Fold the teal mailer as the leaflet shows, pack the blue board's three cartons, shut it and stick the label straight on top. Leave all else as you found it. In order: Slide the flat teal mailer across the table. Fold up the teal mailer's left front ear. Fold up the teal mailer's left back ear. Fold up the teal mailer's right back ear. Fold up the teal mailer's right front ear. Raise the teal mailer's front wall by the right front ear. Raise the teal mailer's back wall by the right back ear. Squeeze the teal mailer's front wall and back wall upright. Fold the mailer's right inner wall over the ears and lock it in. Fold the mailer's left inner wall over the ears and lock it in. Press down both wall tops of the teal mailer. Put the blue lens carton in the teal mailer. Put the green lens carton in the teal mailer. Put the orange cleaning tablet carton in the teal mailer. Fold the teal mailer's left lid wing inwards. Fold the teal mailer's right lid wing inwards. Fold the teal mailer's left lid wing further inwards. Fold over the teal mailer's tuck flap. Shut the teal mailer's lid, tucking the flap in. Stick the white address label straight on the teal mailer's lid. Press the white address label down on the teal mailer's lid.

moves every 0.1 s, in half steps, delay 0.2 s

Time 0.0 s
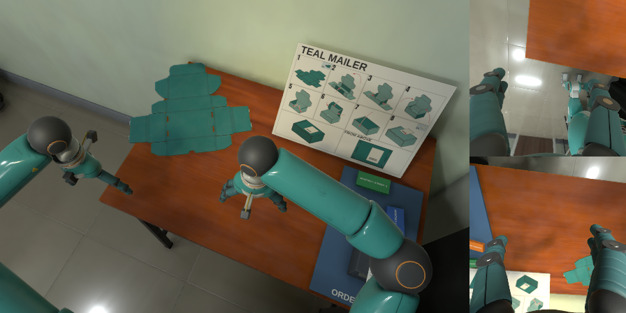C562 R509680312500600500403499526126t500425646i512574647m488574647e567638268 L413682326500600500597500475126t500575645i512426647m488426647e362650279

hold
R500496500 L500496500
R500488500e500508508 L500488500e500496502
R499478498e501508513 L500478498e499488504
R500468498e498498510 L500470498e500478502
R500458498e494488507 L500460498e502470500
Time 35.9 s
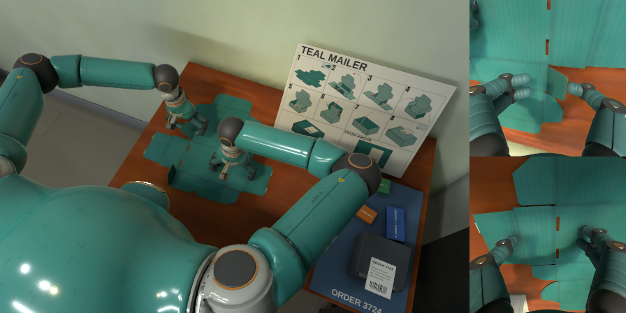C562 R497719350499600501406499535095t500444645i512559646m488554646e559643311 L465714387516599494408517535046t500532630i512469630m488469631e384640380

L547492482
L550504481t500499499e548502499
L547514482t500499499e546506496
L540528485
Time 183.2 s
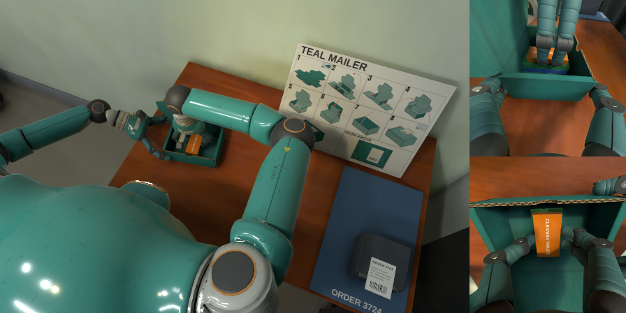C562 R466711373501600507402500521040t500471646i512528646m488527647e530642332 L449716378589542481479500402115t500566645i512434646m488434646e340676344

R500454500t500497500i500502500 Lt500466503i500527502m500525503
R500472500 Lt500471502i500524502
R500492500 Lt500473502m500524502
Lt500476502i500522502m500523502
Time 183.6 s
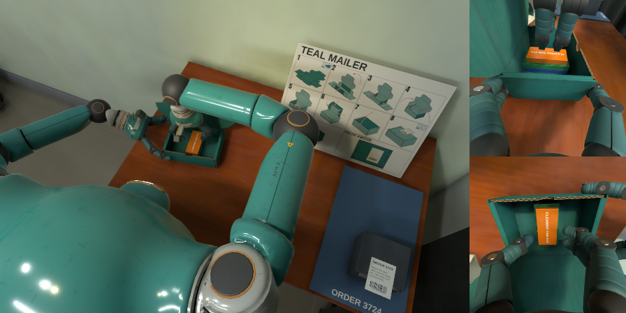C562 R466701373501600507402500521047t500468646i512531646m488531647e531636333 L449715378589542481479500402110t500564647i512438647m488437647e341676344

Lt500478502i500521502m500522502
R498496501500502500500t500501500m500499500 Lt500481502i500519502m500519502
R486480507504512501500i500499500 L500504500t500483502i500517502m500518502
R470462514508522502500 L500508500t500484503i500516502m500516502
R461450518510530502500 Lt500485503i500514502m500515502e499498504
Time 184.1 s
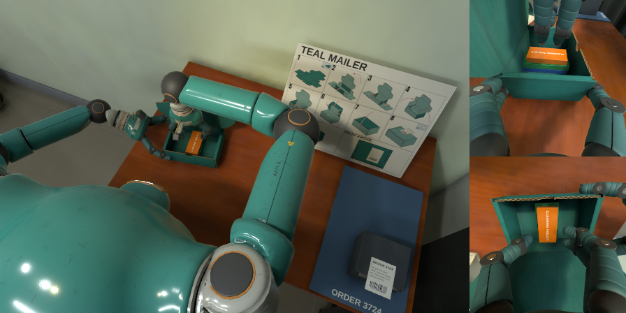C562 R466700374501600507403500523047t500467646i512531646m488531647e530635333 L449715378589542481479500402110t500564646i512437647m488437647e340676343

R459446519510532500500 Lt500486503i500513502m500514502
R459444519510534500500 Lt500487503i500512502m500513502
R459444519512534503500 Lt500488503m500512502
R461448520512532503500 Li500511502
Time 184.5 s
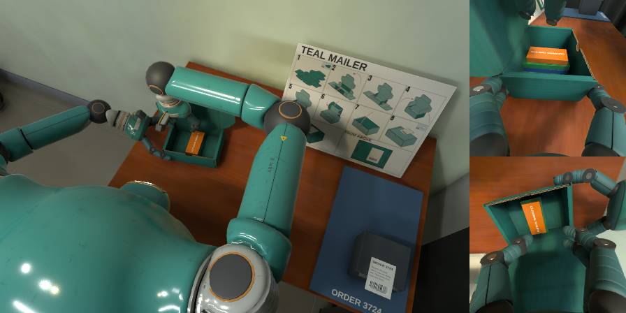C562 R458689377503599514410496543046t500468646i512531646m488531647e522630336 L449716378589542481479501402111t500565646i512438647m488437647e340675344

R468456521510528502500
R485476538505526503500
R500498553503524505500 Lt500487503i500512502
R506528553501520504500
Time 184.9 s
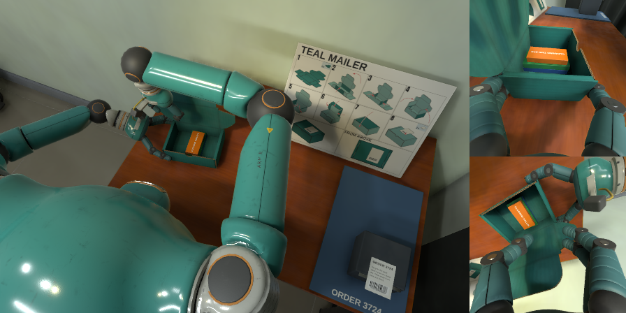C562 R450679382505598520422491562046t500468646i512531646m488531647e515625339 L449716378589542481479501402111t500565646i512437647m488437647e340675344

R505548540501514502500e483518502
R503546521500496498500 Lt500486503m500513502
R501530502499478496500
R500516492499466494500 Li500513502
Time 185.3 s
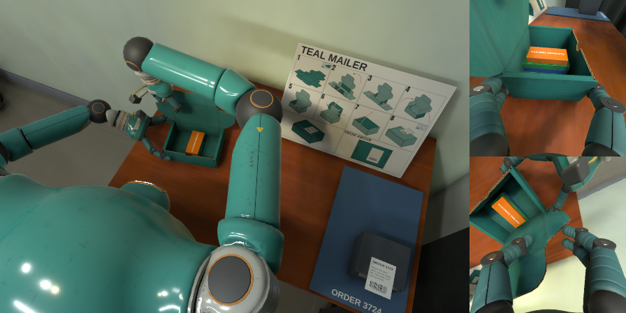C562 R451685391505598520431489572046t500468646i512531646m488531647e511629339 L449716378589542481479501402111t500565646i512437647m488437647e340675344

R500506490499462494500
R500500490497462493500
R500500490498462491500
R501500488498462491500
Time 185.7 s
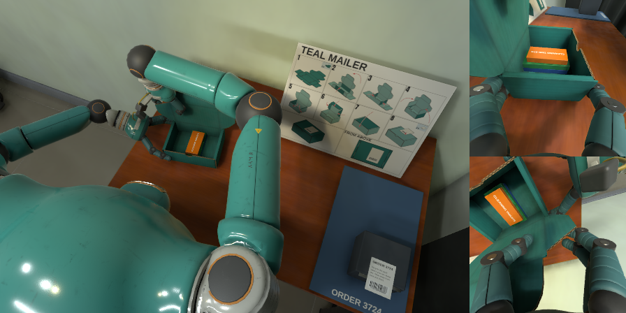C562 R451688390504598520415493552046t500468646i512531647m488531647e512629339 L449716378589542481479501402111t500565646i512437647m488437647e340675344

R503500486498460491500i500498500
R506498485498460491500
R506498483498462491500
R508498481496466493500i500497500
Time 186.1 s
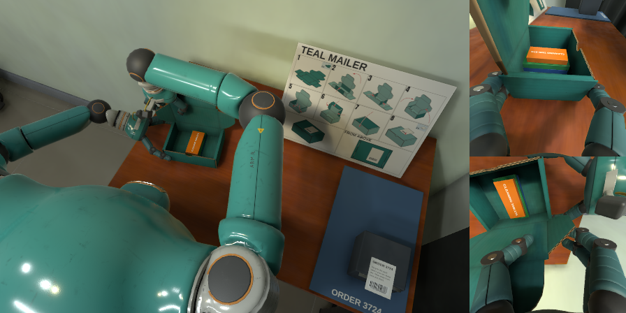C562 R451688387505598521404499526046t500469646i512532647m488531647e514628339 L449716378589542481479501402111t500565646i512437647m488437647e340675344

R514498483497470493500
R524498483497470493500
R526496484497472495500i500496500
R505474487497474495500i500495499e511474498
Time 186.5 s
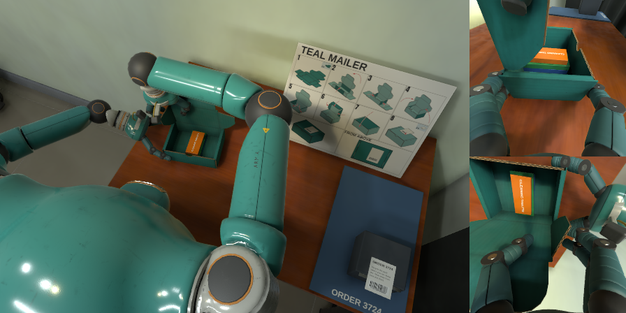C562 R453688384505598521400505502046t500469646i512532647m488531647e519627338 L449716378589542481479501402111t500565646i512438647m488437647e340675344

R482452490497474495500
R493448488497478503500
R524462485495482513500
R562480481493486521500i500501500
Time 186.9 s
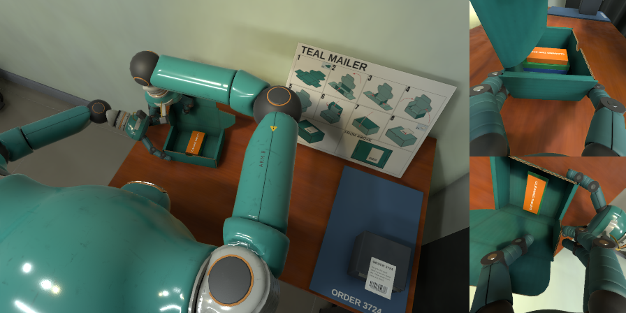C562 R454681381504598520402508482044t500468646i512529646m488531647e521622337 L449716378589542481479501402111t500565646i512437647m488437647e340675344

R583494480492490527500i500502500
R593498480491492529500
R593498480491492529500
R592500484492492527500
